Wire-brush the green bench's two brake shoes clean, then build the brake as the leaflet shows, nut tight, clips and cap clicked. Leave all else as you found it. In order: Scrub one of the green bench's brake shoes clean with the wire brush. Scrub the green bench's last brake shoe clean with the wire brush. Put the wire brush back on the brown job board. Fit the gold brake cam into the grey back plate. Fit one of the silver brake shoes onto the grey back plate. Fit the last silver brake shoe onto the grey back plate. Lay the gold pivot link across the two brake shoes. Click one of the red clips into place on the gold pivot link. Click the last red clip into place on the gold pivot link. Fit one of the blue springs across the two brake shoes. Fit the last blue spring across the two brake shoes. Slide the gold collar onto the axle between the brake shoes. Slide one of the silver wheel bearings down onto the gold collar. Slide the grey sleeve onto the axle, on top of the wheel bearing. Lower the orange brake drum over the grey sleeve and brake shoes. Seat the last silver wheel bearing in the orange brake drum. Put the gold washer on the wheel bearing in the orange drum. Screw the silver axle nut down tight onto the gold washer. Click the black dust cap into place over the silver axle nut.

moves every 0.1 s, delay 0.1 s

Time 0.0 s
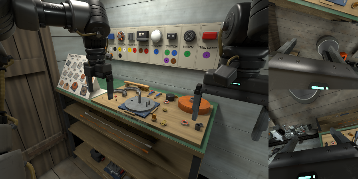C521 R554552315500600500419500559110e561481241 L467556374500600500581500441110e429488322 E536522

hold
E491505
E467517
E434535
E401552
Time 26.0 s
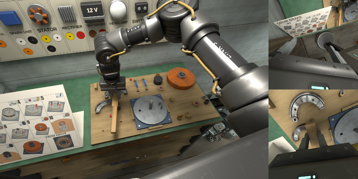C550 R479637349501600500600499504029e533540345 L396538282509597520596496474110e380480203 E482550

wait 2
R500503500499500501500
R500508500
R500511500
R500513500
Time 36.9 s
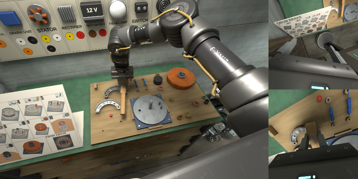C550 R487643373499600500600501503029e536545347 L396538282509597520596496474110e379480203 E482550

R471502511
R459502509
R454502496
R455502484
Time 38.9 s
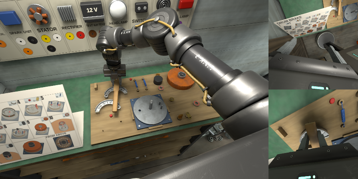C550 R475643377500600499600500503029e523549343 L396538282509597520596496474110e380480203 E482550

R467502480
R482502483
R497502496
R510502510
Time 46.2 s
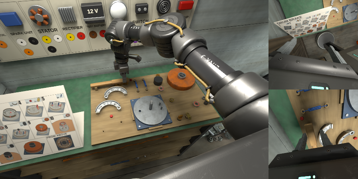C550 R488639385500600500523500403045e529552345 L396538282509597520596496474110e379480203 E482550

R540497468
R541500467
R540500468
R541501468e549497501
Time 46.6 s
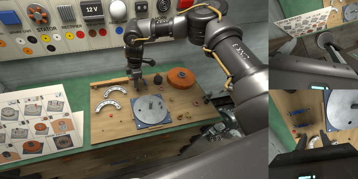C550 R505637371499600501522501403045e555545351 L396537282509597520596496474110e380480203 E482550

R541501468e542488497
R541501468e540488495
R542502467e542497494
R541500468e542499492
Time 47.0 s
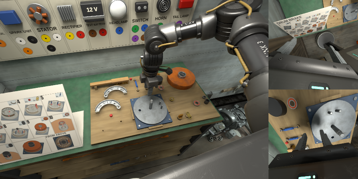C550 R522637358500600500522500403045e575542350 L396538282509597520596496474110e380480203 E482550

R541501468e540500490
R542501468e540500488
R541500469
R540500469499501499479
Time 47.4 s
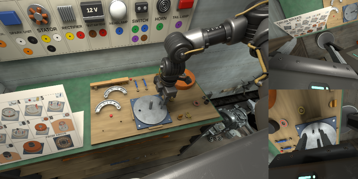C550 R540638344499600500522500403045e593542345 L396538282509597520596496474110e379480203 E482550

R540501469
R538502471
R530504477
R521505484
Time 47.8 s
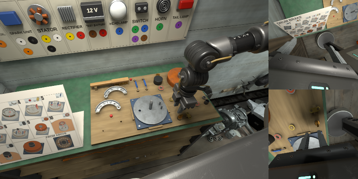C550 R556638332500600500521500402024e609544338 L396538282509597520596496474110e379480203 E482550

R510506492
R503506498500500500500
R500504500
hold
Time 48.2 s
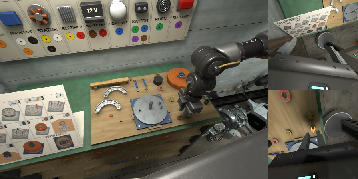C550 R560641329500600500521500402024e615547335 L396538282509597520596496474110e379480203 E482550

hold
hold
hold
hold
R499505500500497500500
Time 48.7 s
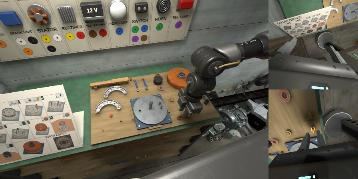C550 R560641329500600499521500402024e615547335 L396538282509597520596496474110e379480203 E482550

R500510500500494500500
R500515500500494500500
R500516500501496500500e496507503
R500513500501498500500e496506503
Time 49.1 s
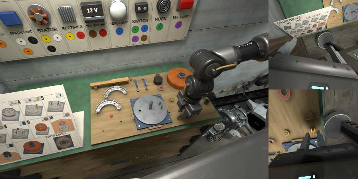C550 R560645329500600499527499404024e614550336 L396538282509597520596496474110e379480203 E482550

R500508500500499500500
R500505500
hold
R500501500
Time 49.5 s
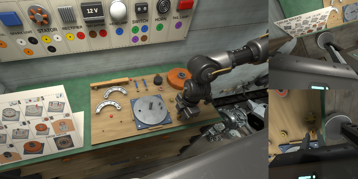C550 R560650329500600500530500404024e613552336 L396538282509597520596496474110e379480203 E482550

hold
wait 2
R500500500500500500476
hold
hold
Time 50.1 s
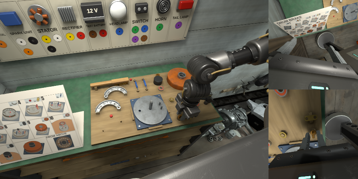C550 R560650329500600500529500404024e613552337 L396538282509597520596496474110e379480203 E482550

hold
hold
hold
hold
hold
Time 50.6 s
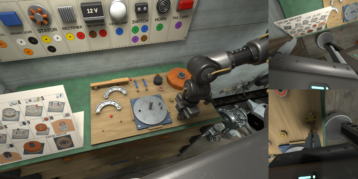C550 R560650329500600500529500404006e613553337 L396538282509597520596496474110e379480203 E482550

R500496500
R499491500
R493481501
R485472502
R473468504500501500500
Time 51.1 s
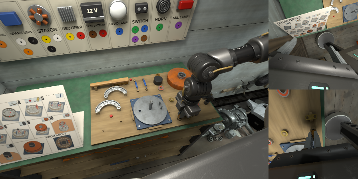C550 R559646329500600500529500404006e612550337 L396538282509597520596496474110e379480203 E482550

R463470506500502500500
R458471507e456473516
R457472507500502500500e457472513
R456471506
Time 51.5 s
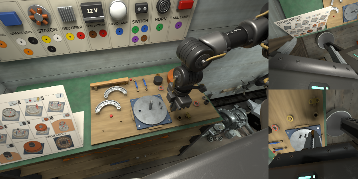C550 R545633331500600500528500404006e599539343 L396538282509597520596496474110e379480203 E482550

R456471506500502500500
R456471506e458470502
R456471507500502500500e459466498
R459476507e464473497
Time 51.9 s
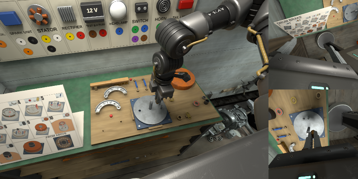C550 R526620334500600500525500403006e580527346 L396538282509597520596496474110e379480203 E482550

R463484506500501501500e467485498
R474504504500501501500e476502503
R485523503e482518507
R494540502e487530510
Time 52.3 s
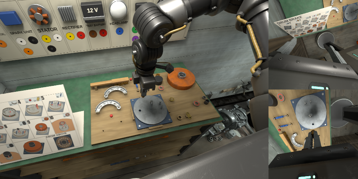C550 R511614337500600500523500403006e566520346 L396538282509597520596496474110e380480203 E482550

R499547501e491535510
R501542500500500500500
R500531499
R500518500e498518503
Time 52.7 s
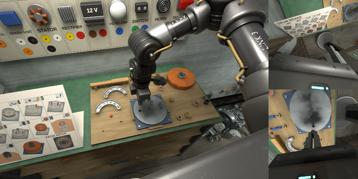C550 R509632337500600500523500403006e561534349 L396538282509597520596496474110e379480203 E482550

R500509500e501512502
hold
R501501500
hold
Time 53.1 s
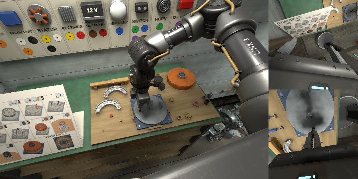C550 R509637337500600500523500403006e561539350 L396538282509597520596496474110e379480203 E482550

hold
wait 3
R500503499
R500507499
R500510499500501500500
